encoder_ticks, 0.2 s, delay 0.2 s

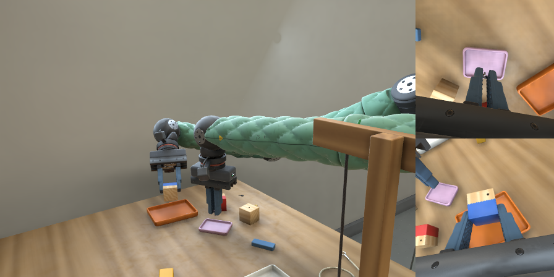R joints 48 50 -29 82 101 -81 -55, 896 -426 81, 25 74 -63, 95 -32 0, 39. L joints 94 -2 -97 68 96 -84 105, 825 -278 58, 0 0 -100, 58 -81 0, 8. Torso joints 533. Camera 1170 443 467, -41 -88 -26, -90 43 -5
2600,2614,1723,2981,3198,1128,1420,39,3117,2021,947,2821,3138,1087,3247,8,533

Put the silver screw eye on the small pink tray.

2599,2614,1723,2982,3198,1128,1421,29,3113,2021,946,2822,3135,1089,3248,0,533
